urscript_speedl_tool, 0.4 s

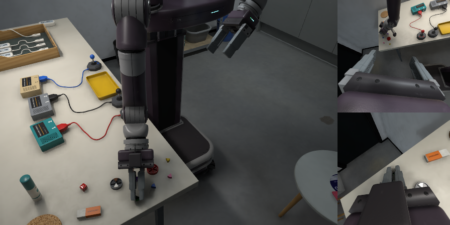R -82 621 361, 4 66 -75, -100 1 -5, 11. L 154 351 678, -59 68 -45, -29 34 89, 94. Camera 644, 0 66 75, 100 -1 0

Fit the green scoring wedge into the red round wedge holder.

speedl(in_tool([0.016, -0.033, -0.091, 0.10, 0.00, -0.09]), a=5) # right
rq_move(231) # right
speedl(in_tool([0.000, 0.000, 0.000, 0.00, 0.00, 0.00]), a=5) # left
rq_move(0) # left
